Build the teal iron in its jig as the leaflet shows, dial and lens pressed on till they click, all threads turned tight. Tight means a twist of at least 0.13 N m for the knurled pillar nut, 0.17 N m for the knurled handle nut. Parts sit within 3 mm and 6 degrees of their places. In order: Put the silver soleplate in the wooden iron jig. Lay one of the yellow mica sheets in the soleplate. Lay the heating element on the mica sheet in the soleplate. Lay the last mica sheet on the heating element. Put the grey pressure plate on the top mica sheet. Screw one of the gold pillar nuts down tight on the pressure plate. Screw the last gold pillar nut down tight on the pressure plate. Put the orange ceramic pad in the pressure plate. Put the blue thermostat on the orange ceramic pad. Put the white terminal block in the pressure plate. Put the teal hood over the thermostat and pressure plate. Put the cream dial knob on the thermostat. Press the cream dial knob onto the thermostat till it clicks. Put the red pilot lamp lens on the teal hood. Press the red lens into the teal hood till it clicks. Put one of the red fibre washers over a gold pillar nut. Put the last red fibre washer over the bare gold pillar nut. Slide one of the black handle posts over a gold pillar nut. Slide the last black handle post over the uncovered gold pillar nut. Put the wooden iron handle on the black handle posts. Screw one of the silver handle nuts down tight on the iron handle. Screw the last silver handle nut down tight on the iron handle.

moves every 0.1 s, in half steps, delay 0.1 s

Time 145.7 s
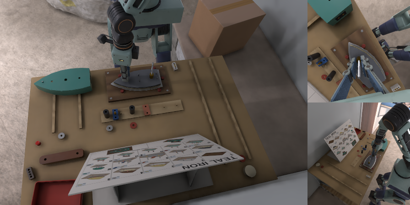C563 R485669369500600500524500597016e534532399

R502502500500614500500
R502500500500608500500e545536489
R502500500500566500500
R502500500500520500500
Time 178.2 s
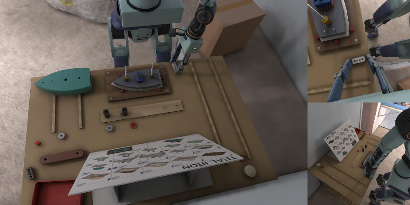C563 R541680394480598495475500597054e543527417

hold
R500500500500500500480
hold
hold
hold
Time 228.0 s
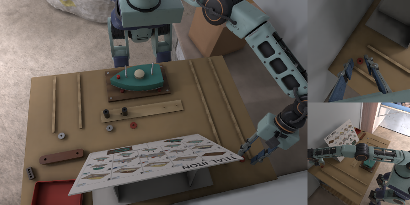C563 R599671288482594471414500552039e558589377

R500524498
R500546498
R500546498
R500530500
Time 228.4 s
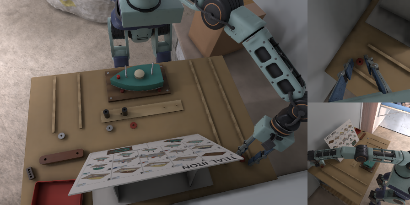C563 R599678288482594471414500552039e558593376

R500514500
R500506500
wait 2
R500506500500500500479
hold
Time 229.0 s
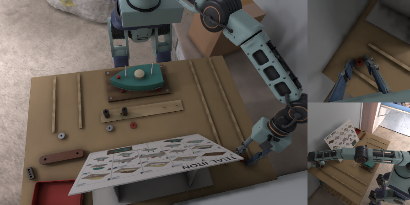C563 R599680288482594471414500552039e559595376

hold
hold
hold
hold
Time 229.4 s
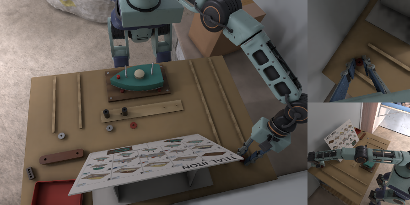C563 R599680288482594470414500552025e559595376

R500488500500500500492
R502458500
R495438513500504500500
R482442540502510498500
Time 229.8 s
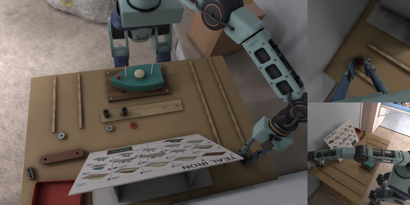C563 R599676288482594470414500552025e559592377

R471450561502514498500
R457450572502518500500
R444452579504520501500e474390542
R438456578504520501500
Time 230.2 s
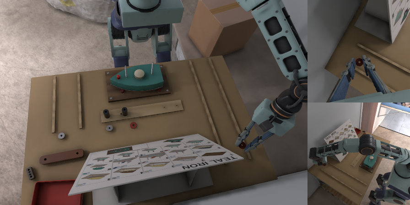C563 R593664299481594472420502560025e557566384

R432458577504520499500
R430462577504520499500
R426462576504522501500
R425464574503522504500
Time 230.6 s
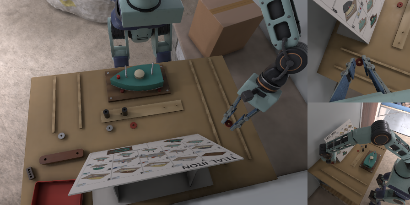C563 R578654316479595476429502571025e549544395

R425466572503520504500
R422470571504520501500
R418470571504520501500
R420472571503520504500
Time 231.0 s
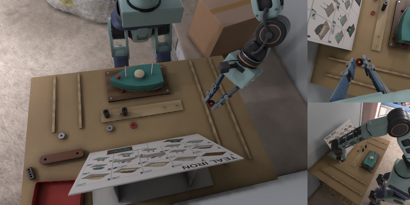C563 R561647332476595480441502581025e540530407

R418472571503522504500
R418476571503522504500
R418478570503520504500
R418480570501520504500
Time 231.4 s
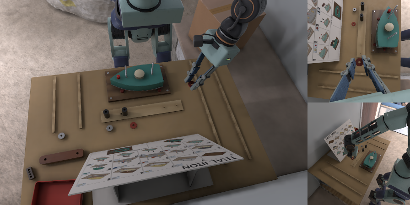C563 R544641348473595485455501589025e529520418

R416484568500520502500
R416490568501520504500
R416498568503520504500
R424518560501520504500
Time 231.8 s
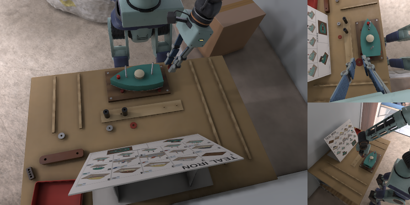C563 R525637363470595489468501595025e515514430

R436536548501520504500
R463532528501512504500
R487520509
hold
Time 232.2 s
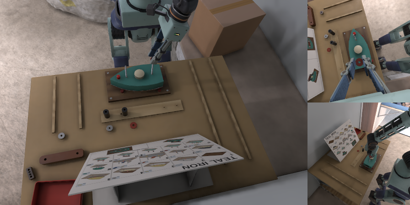C563 R512643374467594493481500598025e511513434

hold
R500500500
hold
hold
R502504500
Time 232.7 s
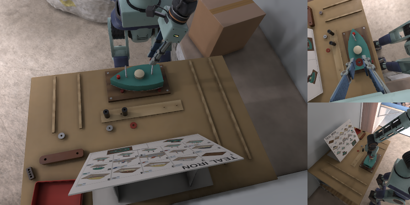C563 R511644374467594493481500598025e512513433

R502512500
R502514500
R500514500
R500524500
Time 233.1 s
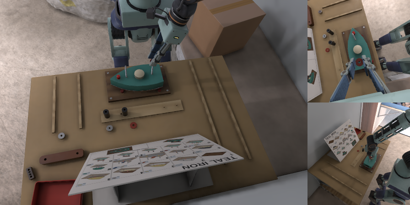C563 R512646374466594493481500598025e513514431

R500536500
R500546500
R500550500
R500550500500500500500
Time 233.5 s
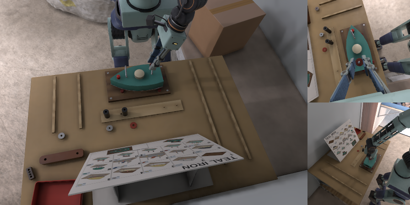C563 R512653374466594493481500598025e519516426

R500548500
R500538502
R500526502
R500512500
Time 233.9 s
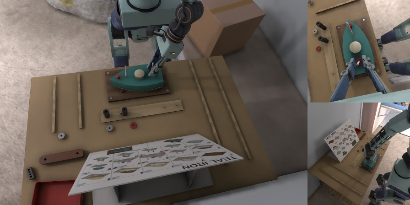C563 R512664374466594493481500598025e527520418

hold
hold
R500500500500500500513
hold
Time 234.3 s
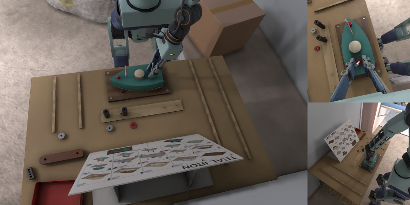C563 R512665374466594493481500598025e528521416

hold
hold
R500498500
R500482500
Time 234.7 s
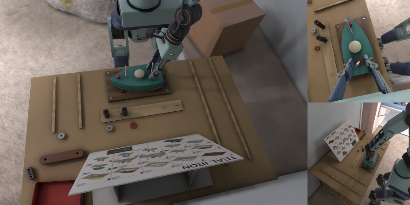C563 R512665374466594493481500598038e528521416

R498462500500498500500
R482442493507480496500
R462432481516458491500
R441456461518448488500
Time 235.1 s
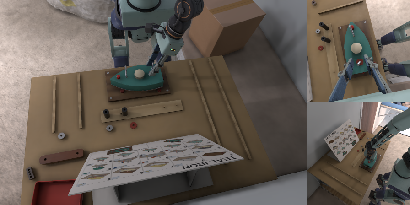C563 R510657373468594493474498597038e520517422

R433490440518446488500
R441514420516444491500
R453524409514444489500
R467528405512442487500
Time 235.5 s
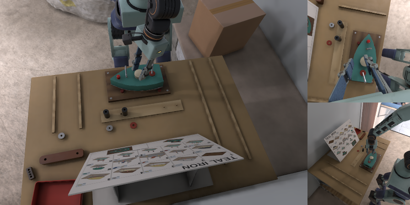C563 R497653361479598496438490578038e511516419

R480528400510442488500
R492526400508444488500
R500526400505442487500
R508524398503440485500
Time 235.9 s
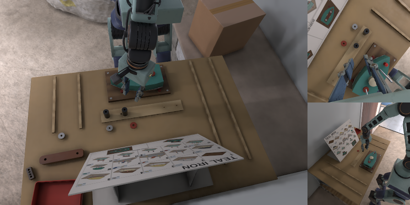C563 R493659339490599499411491544038e505525399

R513524402503444485500
R510538439500466492500
R504554479497488496500
R502544500
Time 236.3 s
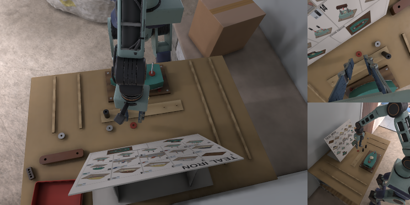C563 R494666320500600501400500509038e497536384

R500524502498500500500
hold
hold
hold
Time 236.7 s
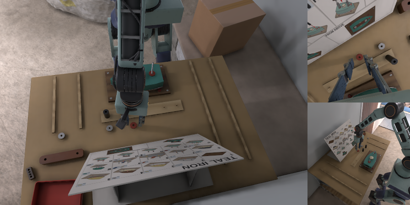C563 R495672320500600500400500508038e496539381

hold
R499524504
R495546507
R495548505
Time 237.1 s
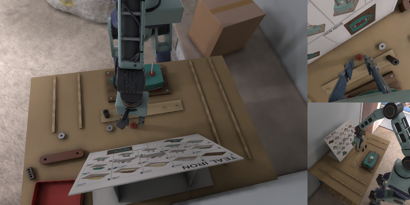C563 R494676320500600500400500508038e496540381

R498532500
R500516500
hold
hold
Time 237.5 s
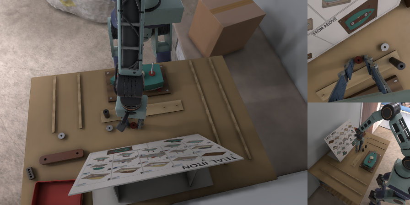C563 R494681321500600499400500508038e496544377

R500506500502500500490
R500506500502500500490
R502506500500500500490
R502506502500500498490
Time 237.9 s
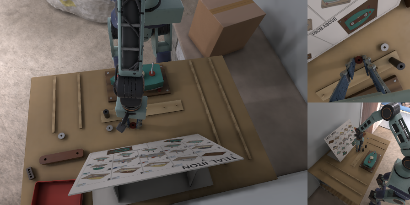C563 R494681320500600500400500508028e496544377

hold
R502504502500500500500
hold
hold
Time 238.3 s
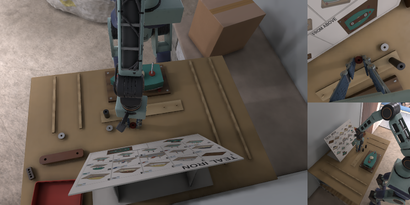C563 R494681321500600500400500508027e496544377

R502500500
R502474500
R500442502500504500500
R498416511500524500500
